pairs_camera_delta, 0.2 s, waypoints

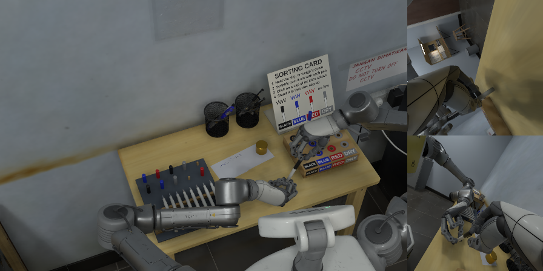R 304 64 1818, -30 72 63, -93 -9 -35, 11, tips 16 34 134, 24 57 131, 7 67 135, -11 44 71. L 260 149 1872, 52 -42 75, -80 -55 25, 4, tips 17 -40 134, 25 -61 136, 7 -61 135, -11 -40 64. Base. Camera 1602, -3 -63 -77

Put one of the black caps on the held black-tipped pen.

R: position x=+5 y=-1 z=+1 rotation rx=+0.2 ry=+0.2 rz=-0.3 grip=+11 thumb thumb_x=+0 thumb_y=-1 thumb_z=+0 index index_x=+4 index_y=+24 index_z=+8 middle middle_x=+0 middle_y=+2 middle_z=+0 ring ring_x=+0 ring_y=+0 ring_z=-1 | L: position x=+0 y=-1 z=-1 rotation rx=-0.2 ry=+0.1 rz=-0.2 grip=-4 thumb thumb_x=+1 thumb_y=-30 thumb_z=-14 index index_x=-3 index_y=+16 index_z=-8 middle middle_x=-1 middle_y=+13 middle_z=-6 ring ring_x=+0 ring_y=+0 ring_z=+0 | base forward=+0 left=+1 turn_left=+0.0
